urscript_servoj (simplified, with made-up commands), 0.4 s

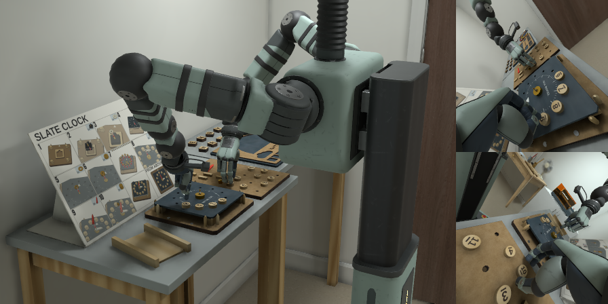R joints 114 39 20 104 4 -31 -123, 406 -197 36, -1 0 -100, -17 98 0, 30, tips 13 18 104, 20 60 105, 5 60 105, -8 34 55. L joints 111 30 40 120 11 9 -82, 406 46 70, 1 0 -100, -34 94 0, 0, tips 18 -37 67, 14 -40 105, 5 -36 62, -8 -34 55. Torso joints 768. Base. Camera -424 1337 741, 45 -83 -34, -88 -48 0
right: servoj([1.9971, 0.6836, 0.3509, 1.8175, 0.0681, -0.5391, -2.1482])
right: rq_move(160)
right: set_thumb([0.013, 0.018, 0.104])
right: set_index([0.020, 0.060, 0.105])
right: set_middle([0.005, 0.060, 0.105])
right: set_ring([-0.008, 0.034, 0.055])
left: servoj([1.9322, 0.5217, 0.7062, 2.0911, 0.1933, 0.1513, -1.4383])
left: rq_move(255)
left: set_thumb([0.018, -0.037, 0.067])
left: set_index([0.014, -0.040, 0.105])
left: set_middle([0.005, -0.036, 0.062])
left: set_ring([-0.008, -0.034, 0.055])
set_torso([0.768])
set_base([0.000, 0.000, 0.0000])

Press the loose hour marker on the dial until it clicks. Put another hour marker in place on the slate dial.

right: servoj([1.9509, 0.6712, 0.3569, 1.7900, 0.0492, -0.5271, -2.1547])
right: set_thumb([0.013, 0.017, 0.104])
right: set_middle([0.005, 0.060, 0.104])
left: servoj([1.8717, 0.5066, 0.6886, 2.0516, 0.1567, 0.1680, -1.4777])
left: set_ring([-0.008, -0.034, 0.056])
